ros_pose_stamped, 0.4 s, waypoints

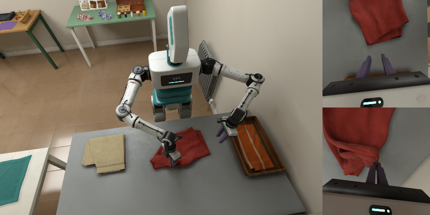R 588 -90 105, 26 6 -96, 85 46 26, 6. L 475 250 133, 9 -17 -98, -100 -2 -9, 39. Base. Camera 869 -157 1143, -58 4 -82, 12 99 -4
right_pose: {position: {x: 0.5884, y: -0.0904, z: 0.1054}, orientation: {x: 0.510, y: 0.850, z: 0.094, w: 0.094}}
right_gripper: {position: 0.0063}
left_pose: {position: {x: 0.4748, y: 0.2500, z: 0.1326}, orientation: {x: 0.706, y: -0.701, z: 0.092, w: 0.029}}
left_gripper: {position: 0.0389}
base: {forward: 0.0000, left: 0.0000, turn_left: 0.000}

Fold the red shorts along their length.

right_pose: {position: {x: 0.6368, y: -0.0445, z: 0.0551}, orientation: {x: 0.468, y: 0.869, z: 0.115, w: 0.109}}
right_gripper: {position: 0.0070}
left_pose: {position: {x: 0.4747, y: 0.2501, z: 0.1327}, orientation: {x: 0.707, y: -0.701, z: 0.092, w: 0.029}}
base: {forward: -0.0001, left: 0.0000, turn_left: 0.000}
